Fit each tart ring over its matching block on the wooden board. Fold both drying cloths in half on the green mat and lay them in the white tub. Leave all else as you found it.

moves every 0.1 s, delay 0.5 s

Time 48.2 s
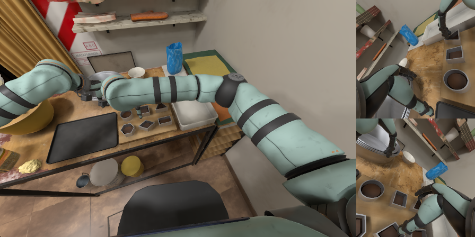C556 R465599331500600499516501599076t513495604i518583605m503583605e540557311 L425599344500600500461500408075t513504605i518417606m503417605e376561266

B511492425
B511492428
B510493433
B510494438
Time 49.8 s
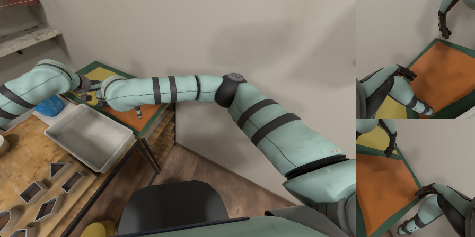C556 R465599330500600499516501599076t513495604i518583605m503583605e536557311 L425599343500600500461500408075t513504605i518417606m503417605e373561261

hold
Le499489502
Le498478502
Le498477501
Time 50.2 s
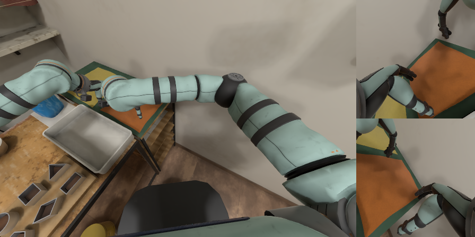C556 R465599330500600499516501599076t513495604i518583605m503583605e536557311 L425599344500600500461500408075t513504605i518417606m503417605e374561262

Le500478503
hold
Le501494502
hold
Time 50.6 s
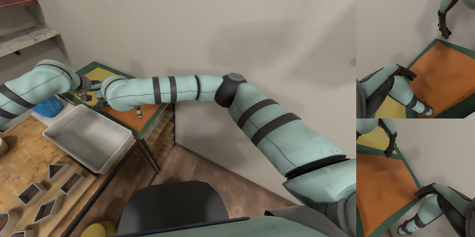C556 R465599330500600499516501599076t513495604i518583605m503583605e536557311 L425599344500600500461500408075t513504605i518417606m503417605e373558262

hold
R498501504500504500500 L497501511
R495503510500508500500 L493503525
R493508516501510500500 L490508537
